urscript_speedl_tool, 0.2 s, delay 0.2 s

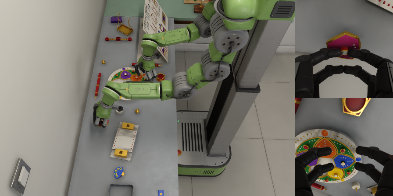R -15 1203 990, -11 99 -7, 66 2 -75, 44, tips 18 -30 131, 18 30 131, -18 29 131, -18 -29 131. L -249 1193 702, -39 92 -5, 12 0 -99, 10, tips 18 14 130, 18 -12 130, -18 -6 128, -18 6 128. Base. Camera 1269, 0 82 58, 100 0 0

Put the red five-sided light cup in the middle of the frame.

speedl(in_tool([0.169, 0.044, 0.004, -0.01, 0.17, -0.07]), a=5) # right
rq_move(166) # right
set_thumb([0.000, 0.000, 0.000]) # right
set_index([0.000, 0.000, 0.000]) # right
set_middle([0.000, 0.000, 0.000]) # right
set_ring([0.000, 0.000, 0.000]) # right
speedl(in_tool([0.040, -0.238, -0.014, 0.29, 0.00, 0.61]), a=5) # left
rq_move(255) # left
set_thumb([0.000, 0.008, 0.004]) # left
set_index([0.000, -0.005, 0.000]) # left
set_middle([0.000, -0.006, 0.002]) # left
set_ring([0.000, 0.006, 0.003]) # left
set_base([0.000, 0.000, 0.00])
